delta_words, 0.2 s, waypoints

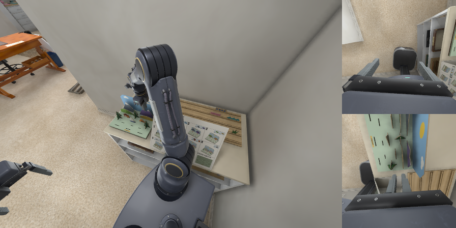R -175 565 503, 0 100 0, 34 0 94, 13. L -459 436 35, 0 100 0, 53 0 85, 110. Base. Head -58 52. Camera 1588, 0 78 62, 100 0 0

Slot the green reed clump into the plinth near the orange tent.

R right 53 up 12 near 5 tipaway 0 L right 0 tipaway 0 B500500500
